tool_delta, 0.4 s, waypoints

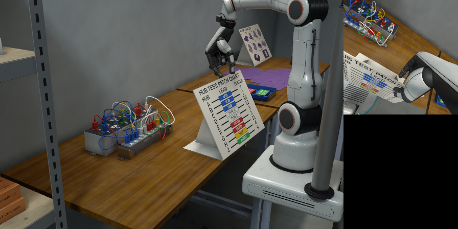R 235 409 1591, 37 88 -30, -69 47 55, 21, tips 21 37 176, 22 96 178, 9 62 105, -14 57 94, -30 56 84. Base. Camera 1560, 0 36 93, 100 -1 0

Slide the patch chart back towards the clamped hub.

R500500526499500500501t500500500i500500500m500500500r500500499l500500500 B500500500
